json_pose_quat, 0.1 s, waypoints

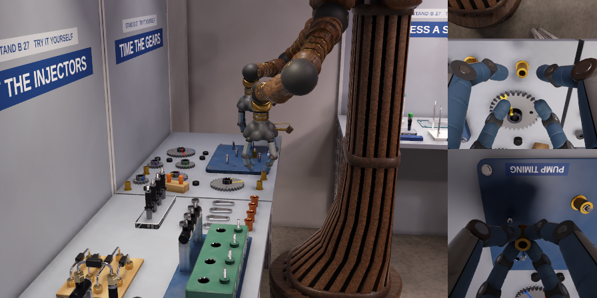R 412 -175 105, 1 1 -100, 70 71 1, 15, tips 0 -17 177, 18 0 178, 0 18 177, -17 0 178. L 324 284 99, 0 0 -100, -72 70 0, 61, tips 0 41 179, 40 0 179, 0 -40 179, -41 0 179. Base. Camera 163 2208 742, 15 -95 -29, -99 -15 0
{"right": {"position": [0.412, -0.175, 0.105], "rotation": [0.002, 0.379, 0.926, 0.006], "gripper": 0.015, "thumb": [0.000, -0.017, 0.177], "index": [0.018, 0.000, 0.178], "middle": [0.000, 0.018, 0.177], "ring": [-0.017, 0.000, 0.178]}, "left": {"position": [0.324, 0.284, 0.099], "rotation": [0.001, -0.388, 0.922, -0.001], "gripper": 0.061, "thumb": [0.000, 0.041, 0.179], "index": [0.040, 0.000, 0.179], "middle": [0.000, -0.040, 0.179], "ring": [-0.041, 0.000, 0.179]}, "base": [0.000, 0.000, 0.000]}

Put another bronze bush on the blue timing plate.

{"right": {"position": [0.402, -0.194, 0.104], "rotation": [0.002, 0.375, 0.927, -0.002], "gripper": 0.001, "thumb": [0.000, 0.000, 0.168], "index": [-0.006, 0.001, 0.163], "middle": [0.000, -0.004, 0.164], "ring": [0.009, -0.001, 0.162]}, "left": {"position": [0.325, 0.284, 0.099], "rotation": [-0.001, -0.386, 0.923, 0.000], "thumb": [0.000, 0.040, 0.179]}}
